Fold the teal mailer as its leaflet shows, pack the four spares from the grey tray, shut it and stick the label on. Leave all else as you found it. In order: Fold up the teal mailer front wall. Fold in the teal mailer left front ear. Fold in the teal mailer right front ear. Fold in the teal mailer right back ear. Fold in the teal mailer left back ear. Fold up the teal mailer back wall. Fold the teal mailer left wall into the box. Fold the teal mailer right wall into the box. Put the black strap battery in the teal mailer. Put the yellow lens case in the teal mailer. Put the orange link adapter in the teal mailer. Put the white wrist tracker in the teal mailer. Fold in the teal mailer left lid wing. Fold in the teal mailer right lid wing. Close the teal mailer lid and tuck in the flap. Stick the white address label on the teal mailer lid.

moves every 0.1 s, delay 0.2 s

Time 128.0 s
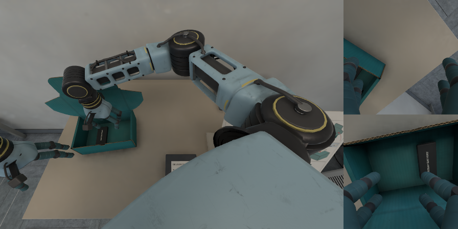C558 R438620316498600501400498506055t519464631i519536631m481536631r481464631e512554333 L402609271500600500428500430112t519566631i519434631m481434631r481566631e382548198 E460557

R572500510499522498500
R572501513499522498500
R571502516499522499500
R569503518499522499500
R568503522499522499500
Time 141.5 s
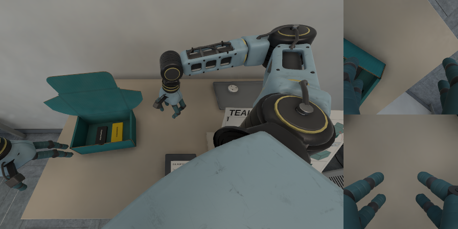C558 R500620333498600500420499560046t519469631i519531631m481531631r481469631e576551330 L402607271500600500428500430112t519566631i519434631m481434631r481566631e381548198 E460557

R560502541500524499500
R561502539500524499500
R564503532500525499500
R567504524501525499500
R569504515501525499500
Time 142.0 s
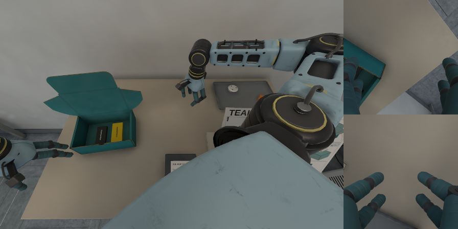C558 R524621350499600499446500584046t519469631i519531631m481531631r481469631e592550317 L402607271500600499428500430112t519566631i519434631m481434631r481566631e381548198 E460557

R571504509501525499500
R571504506500524499500
R572504505500524499500e518498466
R571504504500524499500e515501470
R571504504500524499500e512502472
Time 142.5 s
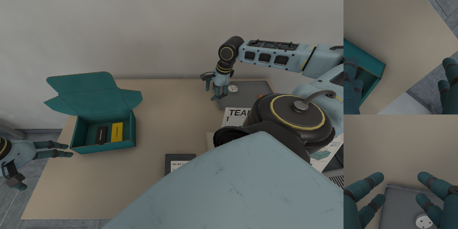C558 R552623358499600500479500598046t519469631i519531631m481531631r481469631e602547303 L402607271500600499428500430112t519566631i519434631m481434631r481566631e381548198 E460557

R571505504500524499500
R571505504500524499500
R571504504500524499500
R571504505500524499500
R570505506501524499500
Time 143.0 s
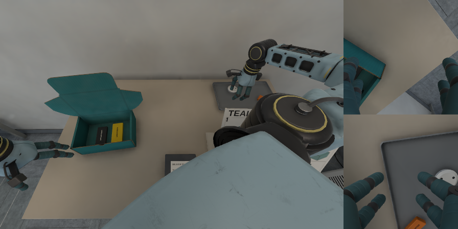C558 R582626360499600499513501599046t519469631i519531631m481531631r481469631e607548291 L402608271500600499428500430112t519566631i519434631m481434631r481566631e381548198 E460557

R570506507501524499500e499506503 Le499500500
R569510508501524499500e497509512
R566512510500524499500e493511520
R555513510500520499500
R541510509501515499500
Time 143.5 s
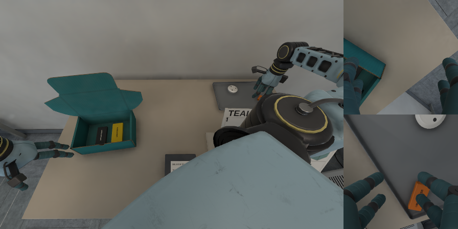C558 R611629363499600500546501589046t519469631i519531631m481531631r481469631e607549291 L401608271500600499428500430112t519566631i519434631m481434631r481566631e381548198 E460557

R523505505501508499500
R510501502
hold
hold
hold
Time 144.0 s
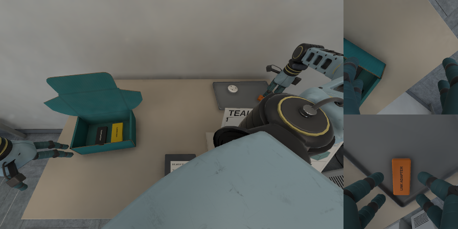C558 R627633366499600500563501578046t519469631i519531631m481531631r481469631e604552298 L401608271500600499428500430112t519566631i519434631m481434631r481566631e381548198 E460557

hold
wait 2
R499499498
R498499498
hold
hold
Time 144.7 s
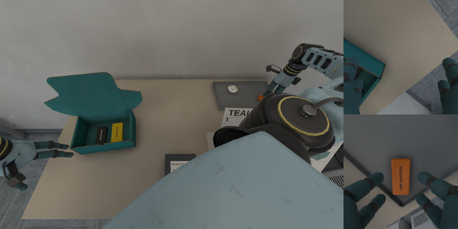C558 R627633366499600500563501578046t519469631i519531631m481531631r481469631e604552298 L401608271500600499428500430112t519566631i519434631m481434631r481566631e381548198 E460557

hold
R499517499500501499500i500498500m500499500r500501500
R498534499t500504500i500493499m500493499r500507499
R498539499t500501500i500499500m500499500r500501500
R499530499t500505500i500493499m500493499r500507499
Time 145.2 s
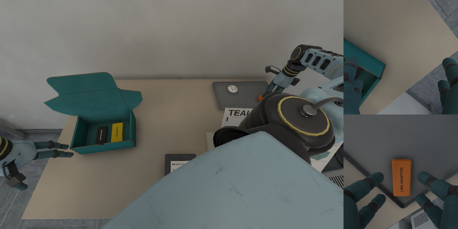C558 R627635366500600500563500577045t519469631i519530631m481530631r481469631e604552298 L401608271500600499428500430112t519566631i519434631m481434631r481566631e381548198 E460557

R500516498t500499500i500501500m500502500r500499500
Rt500499500
R500501498
Rt500505500i500495500m500496500r500505500
Rt500505500i500495500r500505500
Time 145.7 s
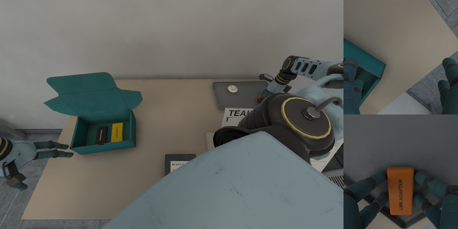C558 R626645366500600500564500577040t519471631i519528631m481528631r481472631e601554303 L401608271500600499428500430112t519566631i519434631m481434631r481566631e381548198 E460557

Rt500505500i500495500r500505500
Rt500501500i500499500m500499500r500501500
Rt500505499i500492498m500493499r500508498
Rt500510497i500484495m500485496r500515495
Rt500513496i500479493m500480493r500520493
R500494499i500480493
R500486498
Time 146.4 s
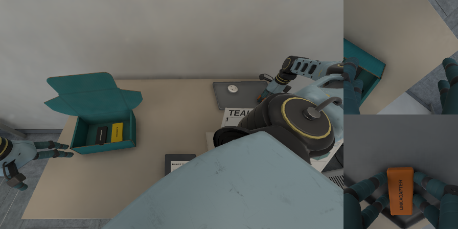C558 R626645366500600500564500577031t519476631i519524631m481524631r481477631e601554303 L401608271500600499428500430112t519566631i519434631m481434631r481566631e381548198 E460557

R500474498m500482494
R500466498
R500471499
hold
R500493499
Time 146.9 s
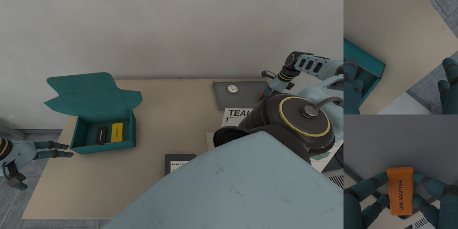C558 R626639366500600500564500577030t519476631i519523631m481524631r481477631e603553300 L401608271500600499428500430112t519566631i519434631m481434631r481566631e381548198 E460557

hold
hold
hold
R479490495500493500500
R459480491500486500500
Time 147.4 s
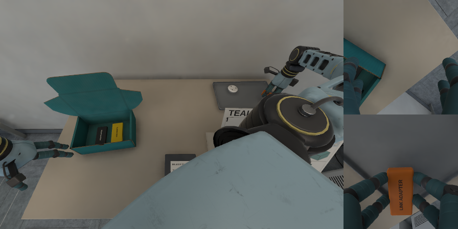C558 R627635366500600500564500577030t519476631i519523631m481524631r481477631e604552298 L401608271500600499428500430112t519566631i519434631m481434631r481566631e381548198 E460557

R443473489501480500500
R437473488501479500500e509491476
R434478490500478501500e505496485
R432485492499478501500
R431490494499478501500
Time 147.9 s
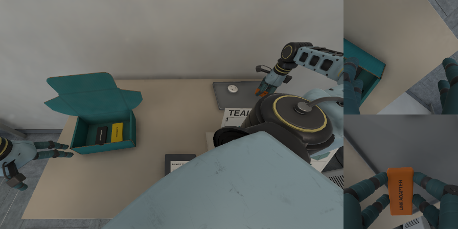C558 R611628364501600501549499587030t519476631i519523631m481524631r481477631e607548291 L401608271500600499428500430112t519566631i519434631m481434631r481566631e381548198 E460557

R429493494500478501500
R429494494500478501500
R429494494500478501500
R429494494500478501500
R429495494500479501500e490505529
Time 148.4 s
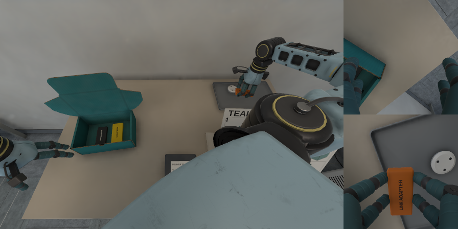C558 R583624361501600501519499598030t519476631i519523631m481524631r481477631e607547291 L402608271500600499428500430112t519566631i519434631m481434631r481566631e381548198 E460557

R429495494500479501500
R429495494500478501500
R430494494500478500500
R430494493500478500500
R432495486500478500500
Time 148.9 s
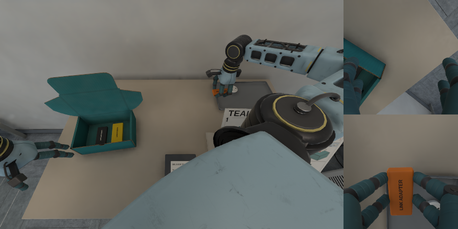C558 R554622360500600501489499599030t519477631i519523631m481524631r481477631e602548303 L402608271500600499428500430112t519566631i519434631m481434631r481566631e381548198 E460557

R435495478500478501500
R439496468500478501500
R443496460500478501500
R446497455500478501500
R448498453499479500500
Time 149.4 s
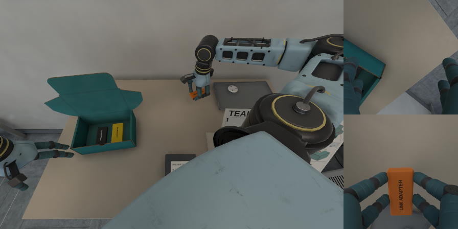C558 R526621353500600501458500591030t519477631i519523631m481524631r481477631e592550317 L402608271500600499428500430112t519566631i519434631m481434631r481566631e381548198 E460557

R448498453499479500500e463504529
R447498453499479500500e456503530
R445497456500478501500e450500530
R444497459500478501500e442501528
R441497464500478501500e437502525
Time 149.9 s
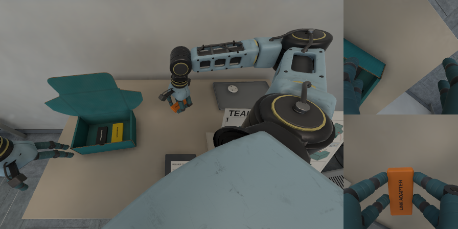C558 R504620335501600500432500574030t519477631i519523631m481524631r481477631e578551329 L402608271500600499428500430112t519566631i519434631m481434631r481566631e381548198 E460557

R438498469500478501500
R435498473499479501500
R434499476500479501500
R433498480500479501500
R432499483500478501500
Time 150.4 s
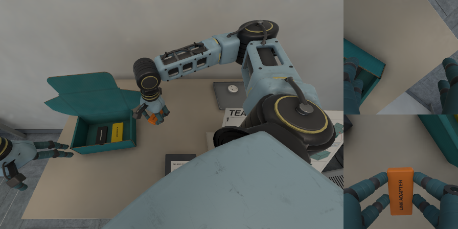C558 R479619321500600501413500549030t519477631i519523631m481524631r481477630e552552339 L402608271500600499428500430112t519566631i519434631m481434631r481566631e382548198 E460557

R431499487500478501500
R431499490500478501500e433500484
R431499492500479501500
R431499494500479501500
R431501494500479501500
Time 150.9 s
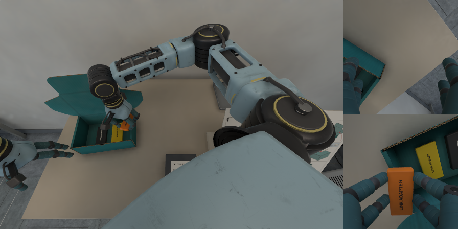C558 R451619314501600500402501520030t519477631i519523631m481524631r481477630e523554337 L402608271500600499428500430112t519566631i519434631m481434631r481566631e382548198 E460557

R434506494500479502500
R446522495501483502500
R462540498501488502500
R480551500
R492553502
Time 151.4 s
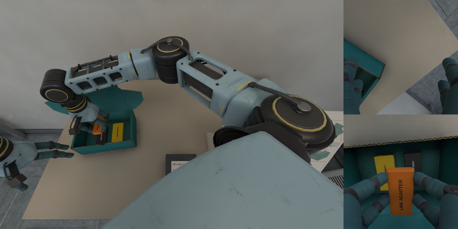C558 R423621311501600500400501491030t519477631i519523631m481524631r481477630e498556324 L402608271500600499428500430112t519566631i519434631m481434631r481566631e382548198 E460557

R499544502e494518487
R502532503t500509498i500485495m500486496r500514496e496513491
R502518502t500503499i500495499m500495499r500505499
R502508502t500499500i500501500m500501500r500499500
Rt500497500i500503500m500503500r500497500
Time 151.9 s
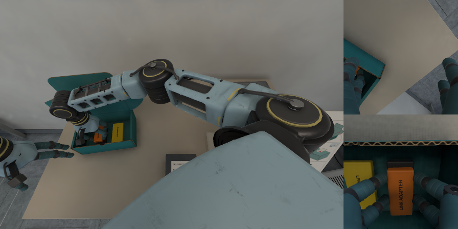C558 R418640311500600500401500485030t519476631i519523631m481524631r481477631e492565315 L402608271500600500428500430112t519566631i519434631m481434631r481566631e382548198 E460557

Rt500495500i500505500m500505500r500495500
Rt500493500i500508500m500507500r500493500
Rt500495500i500506500m500505500
hold
Ri500501500
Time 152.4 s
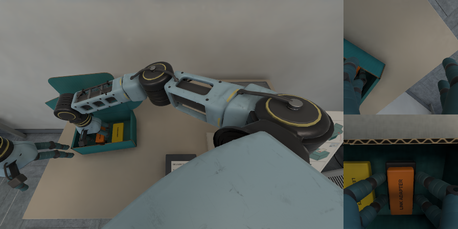C558 R418643311500600500401500485042t519471631i519529631m481529631r481472631e492566315 L402609271500600500428500430112t519566631i519434631m481434631r481566631e382548198 E460557

R502499500500499500500
hold
hold
hold
hold
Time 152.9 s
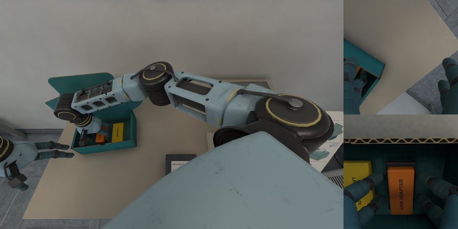C558 R418643311500600500401500485047t519468631i519532631m481532631r481468631e492566315 L402609271500600500428500430112t519566631i519434631m481434631r481566631e382548198 E460557

hold
R502500500
R503500500
hold
R503499500
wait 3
R502485500t500493500i500507500m500507500r500493500
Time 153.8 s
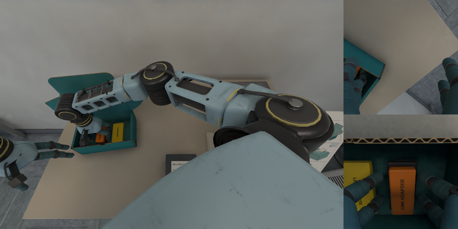C558 R418643311500600500401500485047t519468631i519532631m481532631r481468631e492566315 L402609271500600500428500430112t519566631i519434631m481434631r481566631e382548198 E460557

R502470500
R505452500
R511444501499501500500
R528450504e526475529
R546464507499502500500e540479536
R561480509500503499500
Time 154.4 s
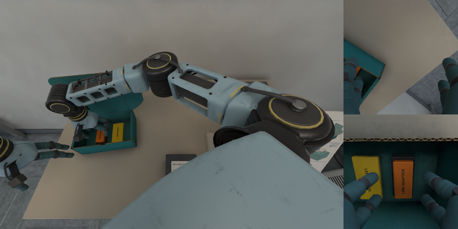C558 R419630312500600500401500485060t519462631i519538631m481538631r481462631e495561320 L402609271500600500428500430112t519566631i519434631m481434631r481566631e382548198 E460557

R568490510500503499500
R571495510500503499500
R571497510499503499500
R571498510499503499500
R571499512499503499500e566495513
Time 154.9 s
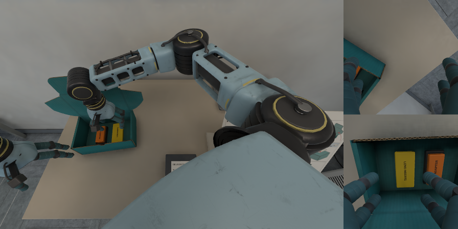C558 R441620315499600501401499488061t519461631i519538631m481538631r481462631e515554334 L402609271500600500428500430112t519566631i519434631m481434631r481566631e382548198 E460557

R571500514500503499500
R570501516500503499500
R570502518499503498500
R569503520499503498500
R567503523
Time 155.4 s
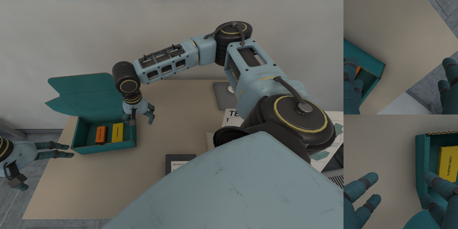C558 R470620320498600501400499492061t519461631i519538631m481538631r481462631e544553339 L402609271500600500428500430112t519566631i519434631m481434631r481566631e382548198 E460557

R565503527500503499500
R563503532500503499500
R561502537500503499500
R559502539500503499500
R558502541500503499500
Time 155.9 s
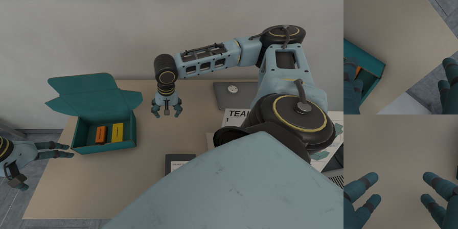C558 R496621330499600500400499496061t519461631i519538631m481538631r481462631e572552332 L402609271500600500428500430112t519566631i519434631m481434631r481566631e381548198 E460557

R557502541500503499500
R558502541501503499500
R558502541501503499500
R558503540501503500500e519498477
R558504540501503500500e515500481
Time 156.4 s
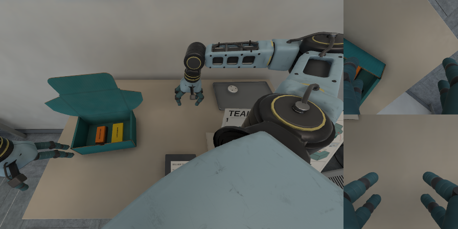C558 R520622347499600499400499500061t519461631i519538631m481538631r481462631e590550320 L402609271500600499428500430112t519566631i519434631m481434631r481566631e381548198 E460557

R558506539501503499500e511501485
R558506538501503499500e507501489
R559507538501503499500e504500493
R559507538e501500497
R559507538501503499500e498500502
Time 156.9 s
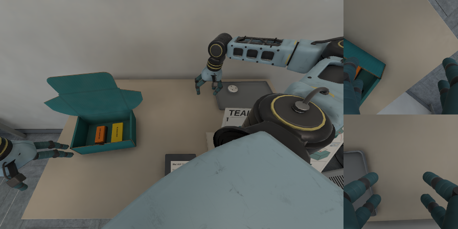C558 R544623364499600499400499504061t519461631i519538631m481538631r481462631e596549312 L402608271500600499428500430112t519566631i519434631m481434631r481566631e381548198 E460557

R559507536501503499500e496502505
R560509533501503499500
R562512527501503499500
R561514521501503499500
R552513515
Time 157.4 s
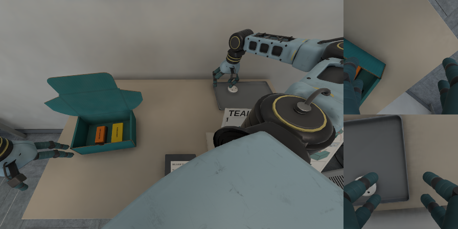C558 R568627379499600499400499508061t519461631i519538631m481538631r481462631e596549312 L402608271500600499428500430112t519566631i519434631m481434631r481566631e381548198 E460557

R540510510501502499500
R523505505
R511502502
hold
hold
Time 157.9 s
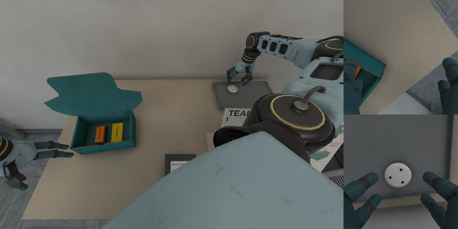C558 R588632386499600500401499511061t519461631i519538631m481538631r481462631e594550314 L402608271500600499428500430112t519566631i519434631m481434631r481566631e381548198 E460557

hold
hold
hold
R499499498
R498499497
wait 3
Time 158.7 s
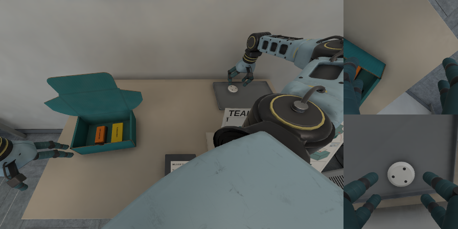C558 R588632386500600500401500511061t519461631i519538631m481538631r481462631e594550314 L402608271500600499428500430112t519566631i519434631m481434631r481566631e381548198 E460557

R500518501
R500535502
R499540502
R500532501
R500518499
